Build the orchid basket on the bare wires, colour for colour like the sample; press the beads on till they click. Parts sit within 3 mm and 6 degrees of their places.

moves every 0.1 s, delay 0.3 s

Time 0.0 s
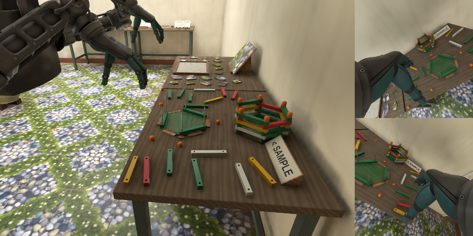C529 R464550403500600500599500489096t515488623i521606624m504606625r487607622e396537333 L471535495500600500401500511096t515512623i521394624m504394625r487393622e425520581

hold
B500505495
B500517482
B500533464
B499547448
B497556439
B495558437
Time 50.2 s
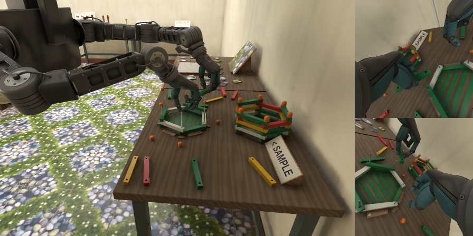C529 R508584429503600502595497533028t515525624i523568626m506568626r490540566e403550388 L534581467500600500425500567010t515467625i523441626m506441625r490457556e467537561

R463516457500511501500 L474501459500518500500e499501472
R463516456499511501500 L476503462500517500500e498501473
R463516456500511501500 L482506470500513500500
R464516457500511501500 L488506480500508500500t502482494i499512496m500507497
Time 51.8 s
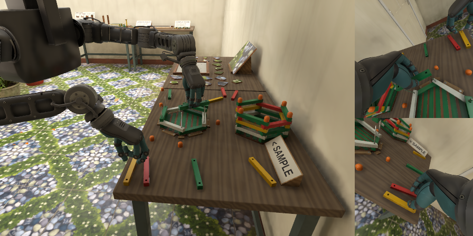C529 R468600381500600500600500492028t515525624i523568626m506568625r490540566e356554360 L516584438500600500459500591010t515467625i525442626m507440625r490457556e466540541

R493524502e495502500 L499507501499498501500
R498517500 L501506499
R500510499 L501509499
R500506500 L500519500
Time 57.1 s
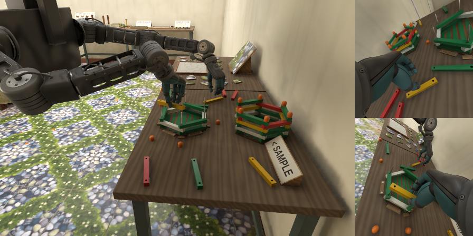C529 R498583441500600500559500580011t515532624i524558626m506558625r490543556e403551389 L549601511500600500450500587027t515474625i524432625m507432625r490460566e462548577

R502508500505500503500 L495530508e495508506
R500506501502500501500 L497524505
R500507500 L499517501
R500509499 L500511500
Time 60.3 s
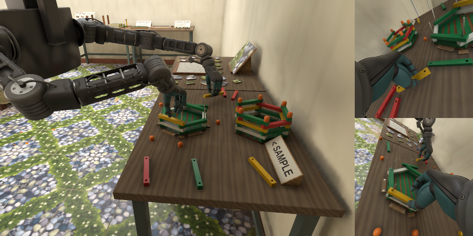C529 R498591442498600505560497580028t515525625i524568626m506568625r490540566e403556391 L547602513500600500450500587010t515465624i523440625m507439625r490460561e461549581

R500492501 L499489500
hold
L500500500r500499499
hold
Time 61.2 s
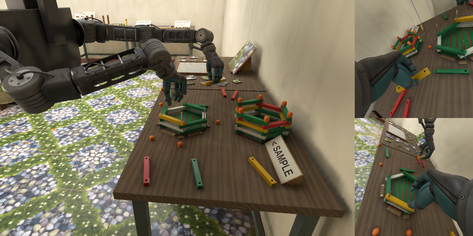C529 R498581442497600505560498580028t515525625i524568626m506568625r490540566e404550390 L547588513500600500450500586010t515465624i523440625m506440625r490458556e461542582

B507470553
B507464562
B506459570
B505455576
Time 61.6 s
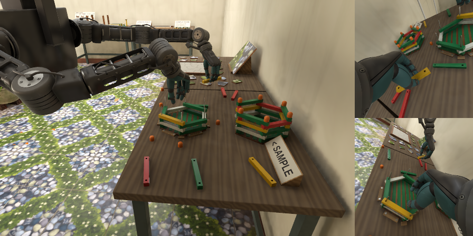C529 R502581448497600505552498585028t515525625i524568626m506568625r490540566e411550388 L544588523500600500442500582010t515465624i523440625m506440625r490458556e454542584

B503451581
B500449584
R500500499 B497449585
B494450583
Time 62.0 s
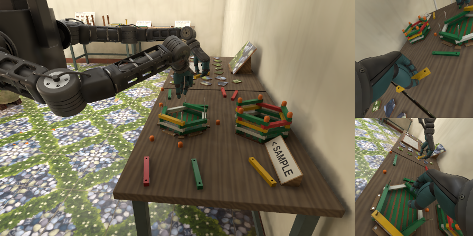C529 R506581461496600504534498594028t515525625i524568626m506568625r490540566e428550385 L532588544500600500427500569010t515465624i523440625m506440625r490458556e433542586

B492453580
B490457575
B489462568
B488467559
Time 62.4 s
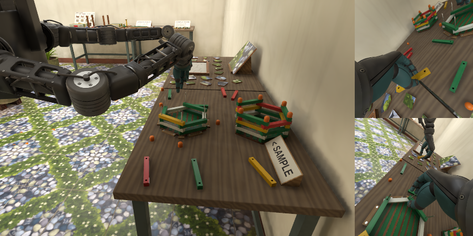C529 R502581477495600503511498599028t515525625i524568626m506568625r490540566e445550385 L509588564500600500413500550010t515465624i523440625m506440625r490458556e403542581

B489473549
B491480539
B493487527
B496493514
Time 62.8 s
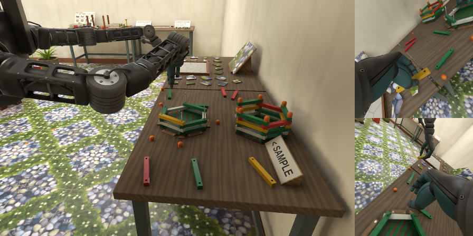C529 R494581489495600502493498600028t515525625i524568626m506568625r490540566e456550389 L484588576500600500406500533010t515465624i523440625m506440625r490458556e376542573

hold
hold
hold
hold
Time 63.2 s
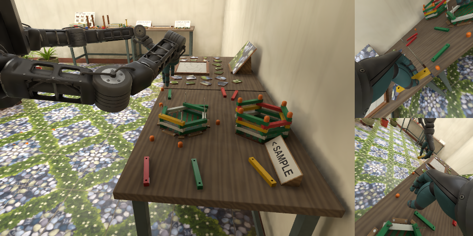C529 R489581494494600502486498599028t515525625i524568626m506568625r490540566e459550391 L473588579500600500404500526010t515465624i523440625m506440625r490458556e364542568

hold
hold
hold
hold
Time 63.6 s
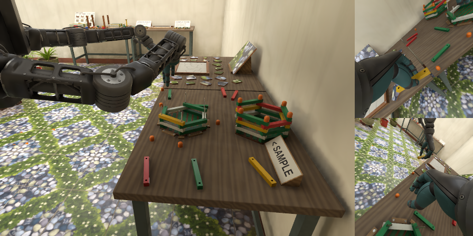C529 R490581494495600502486498599028t515525625i524568626m506568625r490540566e459550391 L474588579500600500404500526010t515465624i523440625m506440625r490458556e364542568

R501500498500501500500 L500500498500501500500
R510500487500505500500 L504499484500504500500
R520501473500511500500 L508498468500508500500
R530501460500515499500 L511497453500511500500
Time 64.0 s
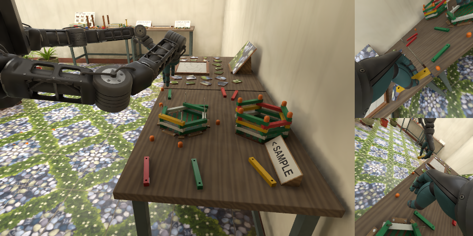C529 R490581494495600502486498599028t515525625i524568626m506568625r490540566e459550391 L474588579500600500404500527010t515465624i523440625m506440625r490458556e364542568

R534501454500518499500 L512497446500513500500
R535501453500519499500 L513497445500514500500t501483494i499509498m499509496r500499500e515499492
R535502454499519500500e498497465 L513497445500514500500
R535501454499519500500e497495467 L513496445500514500500
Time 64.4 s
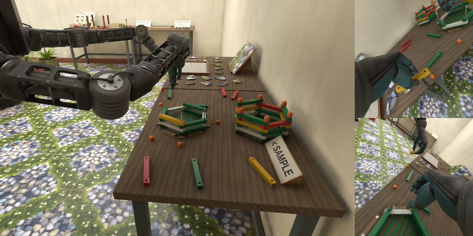C529 R498581482496600502502498600028t515525625i524568626m506568625r490540566e459551383 L477587565500600500407500538010t515465624i523440625m506440625r490458556e366543567

R535500453499519499500e496495469 L513496444500514500500
R535501452500519499500e495497471 L513497444500514500500
R535501453500518499500e495496475 L513497444499514500500
R535502454499518499500 L513497445499514500500
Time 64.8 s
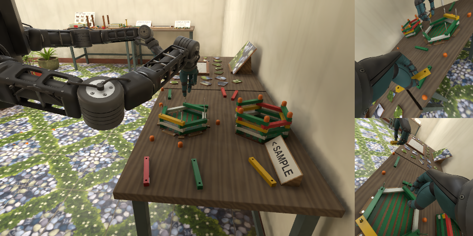C529 R512582464497600503528498596028t515525625i524568626m506568625r490540566e459550368 L482585543500600501417500555010t515465624i524440626m506440625r490457556e373543563

R535504454499519500500 L513496445500514500500
R535507453499519500500 L513496445500514500500
R534511454499519499500 L513497444500514500500
R533514455499518499500 L513497444500513500500
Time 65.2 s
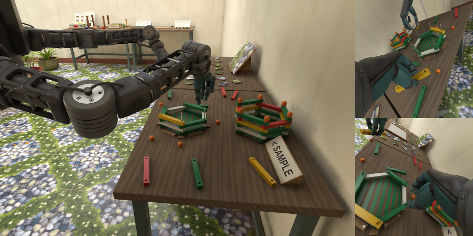C529 R527583445498600502552499585028t515525625i524568626m506568625r490540566e457549358 L488584520500600500429500570010t515465624i524440626m506440625r490457556e383543556

R533516455499518499500 L513497445500513500500
R534516455500518499500 L512498447500513500500e527495463
R534517455499518500500 L512499450500513500500e523494462
R534517455499518500500e502497502 L509501461500510499500e518496468
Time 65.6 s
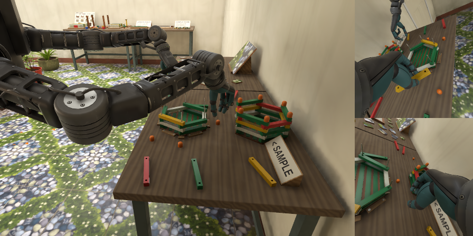C529 R541587426499600502572500569028t515525625i524568626m506568625r490540566e455549352 L493583498500600500444500583010t515465624i524440626m506440625r490457556e395543544

R533516456499518499500 L506505473500507500500e512499476
R532515457499518499500 L503505488
R530515461499516500500 L501502495
R524512469499513500500
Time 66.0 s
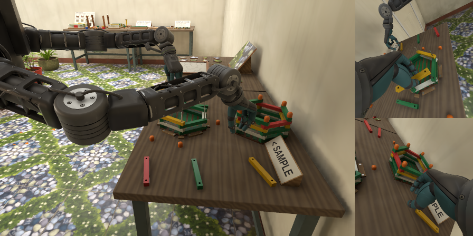C529 R555594408499600501587500549028t515525625i524568626m506568625r490540566e455549352 L497583479500600500458500591010t515465624i524440626m506440625r490457556e404542529

R517508479500509499500
R509504488500505499500
hold
hold
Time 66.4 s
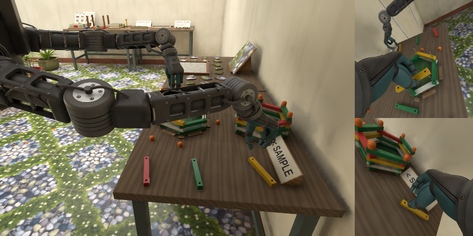C529 R566600393499600500596501529028t515525625i524568626m506568625r490540566e457548358 L498584477500600500459500591010t515465624i524440626m506440625r490457556e406542526

hold
Lt501484494i498510496m500509496
R497507500499500500500 L500502501499500500500
R493519499 L500505503497501500500
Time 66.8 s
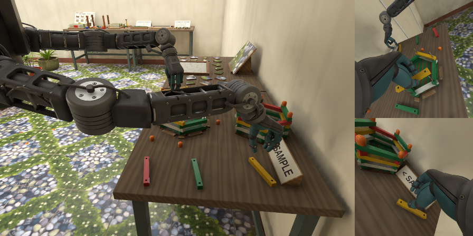C529 R567600391500600501596500527028t515525625i524568626m506568625r490540566e457548360 L498584477500600500459500591010t515465624i524440626m506440625r490457556e406542526

R491527498 L500508504497501500500
R493527498 L500507503
R497521499 L501506501
R499514500 L501507500
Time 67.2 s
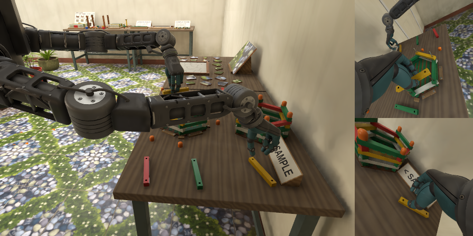C529 R566605391500600499596500527028t515525625i524568626m506568625r490540566e457550358 L498585478500600498460502592011t515466624i523441625m506440625r490457556e406543526

R500508500 L500513500
L500519500
L500524501
L500524500
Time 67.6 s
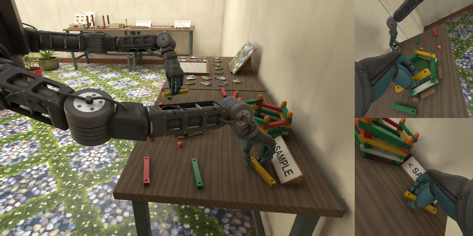C529 R564613391500600500596500527028t515525625i524568626m506568625r490540566e455554357 L498588478500600497460503592010t515466624i523441625m506440625r490457556e405544526

L500521500
L500514500
L500508500
hold
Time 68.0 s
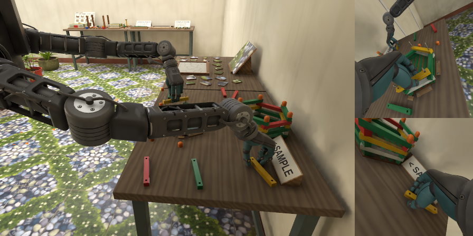C529 R564613391500600500596500527028t515525625i524568626m506568625r490540566e455554358 L498596478500600497460502592010t515466624i523441625m506440625r490457556e405548525

hold
hold
Rt500506500i500493500m500495500 Lt501491498i499504499m500504499
Lt500499500i500501500m500501500
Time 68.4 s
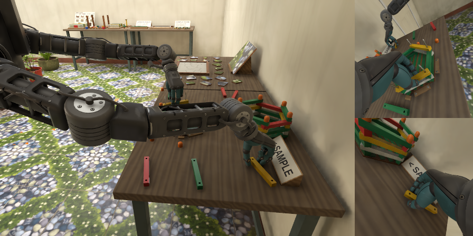C529 R564613391500600500596500527028t515525625i524568626m506568625r490540566e455554358 L498601478500600497460503592011t515466624i523441625m506440625r490457556e405550525

Ri500493499m500495500 Lt500502500i500498500m500498500
Rt500505500i500493499m500495500 Lt500504500i500496500m500496500
Rt500505500i500494500m500495500 Lt500507500i500492500m500492500r500501502
Rt500503500i500497500m500495500 Lt500507500r500502506
Rt500500499i500501500m500495500 Lt500504500i500496500m500496500r500503507
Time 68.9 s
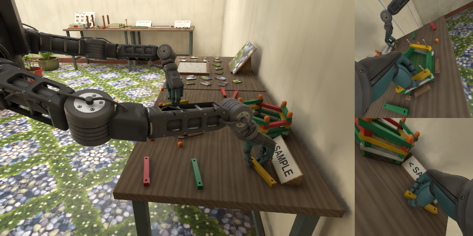C529 R564613391500600500596500527016t515531625i524561625m506563625r490540566e455554358 L498600478500600497460502592014t515468625i523439625m506439625r490457556e405550525

Rt501508497i499496498m500498498 Lr500502506
Rt501516495i499493497m500496497r500500497 Lr500501504
Rt502521493i498490497m499494496 Lr500500503
R500491502500501500500t502519494m499493497r500500497 L500491500
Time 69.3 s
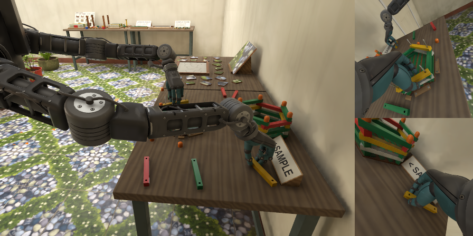C529 R564613391500600500596500527014t515531625i524559626m506559626r490540566e455554358 L498600478500600497460502592028t514475625i523432626m506432625r490460562e405550525

R499476504m499492497r500500497 L500476500
R495466513500502500500 L500459501e503480506
R489467528500504500500i498490496r500500497 L500449503e502475507
R483474542500506500500e501491496 L496453511500497501500e497477514
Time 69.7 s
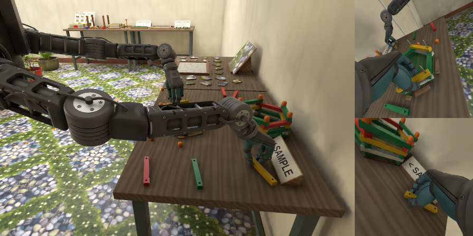C529 R564611391500600500597500526011t515534624i524559626m506560625r490540563e455554357 L498598478500600497460503592027t514475625i523432625m506432625r490460566e405550525

R479479550500507500500r500501497e503493503 L491468526500492501500
R478482552500507500500e505493509 L485484541500488501500
R477483553500507501500 L482494550500485500500
R478482553501507501500r500501498 L481500554500484500500
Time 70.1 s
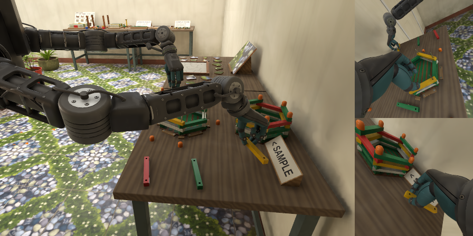C529 R559599403500600499598500520011t515533624i523559625m506560625r490541560e455550354 L497580481499600497457502590027t514475625i523432625m506432625r490460566e405542528

R478482552501507500500 L481501555500483500500
R479482552500507500500 L481501555500483500500e465500537
R479483552500507500500 L480501554500483500500e464497534
R479484553500507500500 L481501555500484500500
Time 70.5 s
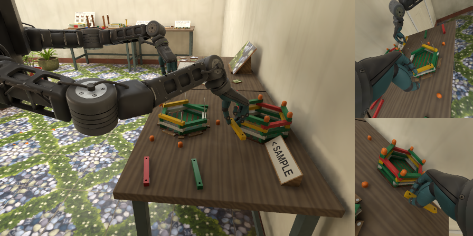C529 R550592424500600500599500510011t515533624i523559625m506560625r490542557e457548359 L490577501500600498440502580027t514475625i523432625m506432625r490460566e394541545

R478485553500508500500 L481501555500484501500
R478488552500508500500 L481501555500483501500
R478492551500507500500e502493542 L481501554500483500500
R481498544500506501500e499494537 L480501555501483500500
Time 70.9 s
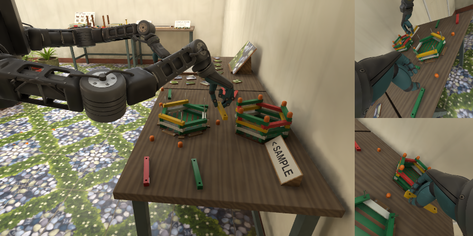C529 R541585445500600500600500500011t515533624i523559625m506560625r490542556e460546371 L482578523501600498423502563027t514475625i523432625m506432625r490460566e380541559

R486503533500504500500e499497530 L481501555501483500500
R492505519500503500500 L481500554500484501500
R497503508 L481501554500484501500
L481501554500483500500e475495509
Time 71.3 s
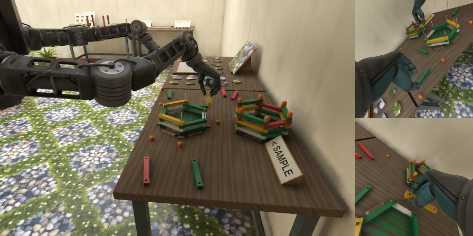C529 R533582464500600500600500490011t515533624i523559625m506560625r490542556e460544387 L474578546501600498410501543027t514475625i523432625m506432625r490460566e366541567

L481501555501483500500e476493508
L481501555501483500500
L481501555500483500500
L481500554500483500500
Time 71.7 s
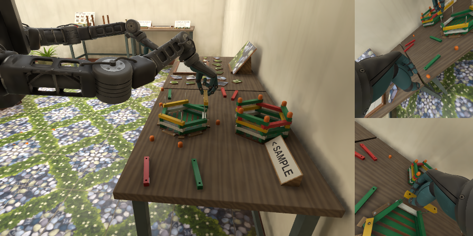C529 R532583467500600500599500488011t515533624i523559625m506560625r490542556e460544392 L466578568501600498402501521027t514475625i523432625m506432625r490460566e355540572

L481500555500484501500
L481500555501484501500
L482501555501483500500
L481501555501483500500e493496501
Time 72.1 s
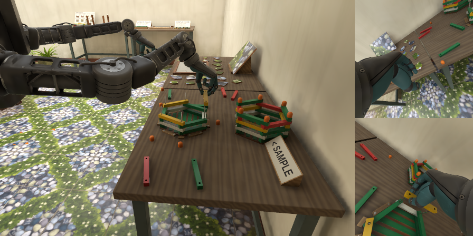C529 R532584467500600500599500488011t515533624i523559625m506560625r490542556e460544392 L458579590501600499400501498027t514475625i523432625m506432625r490460566e347539574

L481501555500483500500e499496501
L481500555500483500500e501495500
L482501554500483501500
L482500553501484501500
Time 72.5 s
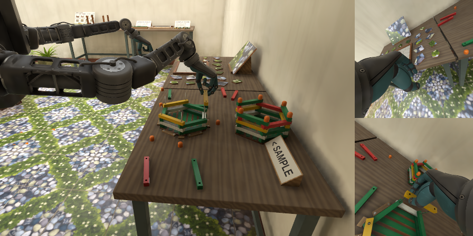C529 R532584467500600500599500488011t515533624i523559625m506560625r490542556e460544392 L451579612500600499403500475027t514475625i523432625m506432625r490460566e344538574

L483500552501484500500
Rt502517494m500492496r500501499 L484500546501486500500
L488501534501490500500
L493501520501494500500
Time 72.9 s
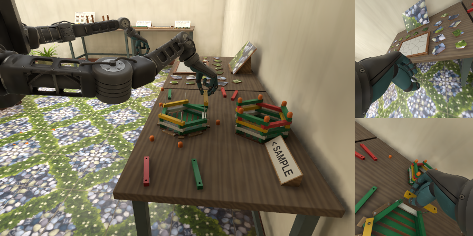C529 R532584467500600500599500488011t515533624i523559625m506560625r490542556e460544391 L444579631500600499411499455027t514475625i523432625m506432625r490460566e346537574

L497500509
L500499502500499500500
hold
hold
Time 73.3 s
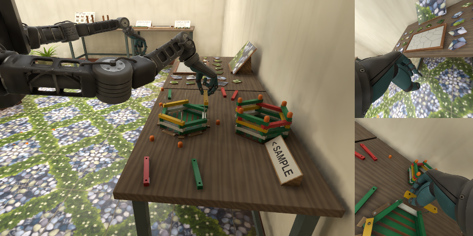C529 R532584467500600500599500488011t515533624i523558625m506559625r490543555e460544392 L438579646500600500419500442027t514475625i523432625m506432625r490460566e352536573

R499504500499502499500 L500500500
R498508500499503499500
R498509500
R499506500
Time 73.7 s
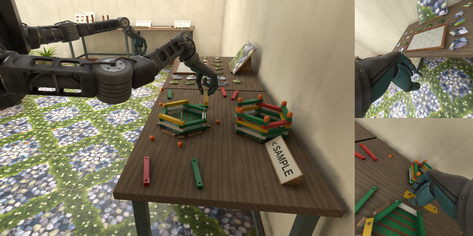C529 R532584467500600500599500488011t515533624i523558625m506559625r490543555e460544392 L439579647500600500419500442027t514475625i523432625m506432625r490460566e353536573

R500506499
R500509500
R500516500
R500522500
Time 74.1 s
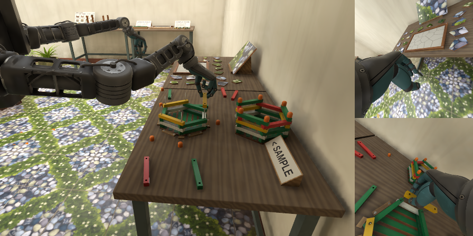C529 R531587467501600499599499486011t515533624i523558625m506559625r490543555e460546392 L438579647500600500419500442027t514475625i523432625m506432625r490460566e353536573

R500525499
R500523500
R500518500
R500511500
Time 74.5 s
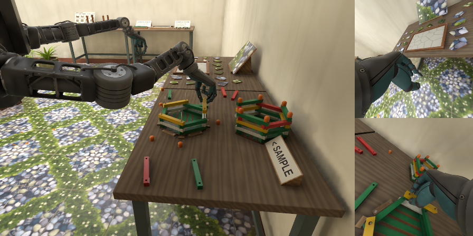C529 R531594467501600499599499486011t515533624i523558625m506559625r490543555e459548392 L439579647500600500419500442027t514475625i523432625m506432625r490460566e353536573

R500505500
hold
hold
Rt501513496i499493497m500494497
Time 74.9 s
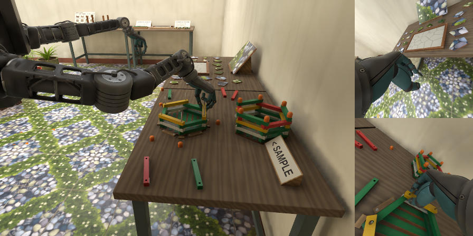C529 R531600467501600499599499486011t515533624i523558625m506559625r490543555e458552392 L439579647500600500419500442027t514475625i523432625m506432625r490460566e353536573

Rt500504499i500497499m500498499
Rt500499500i500501500m500501500
Rt500497500i500503500m500503500
Rt500495500i500505500m500505500
Rt500492500i500510500m500508500r500498504
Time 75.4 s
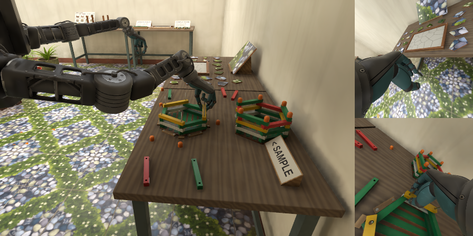C529 R531600467501600499599499486011t515533624i524559625m506560625r490543555e458552392 L439579647500600500419500442027t514475625i523432625m506432625r490460566e353536573

Rt500495500i500507500m500506500r500497506
Rr500498508
hold
Rr500500505
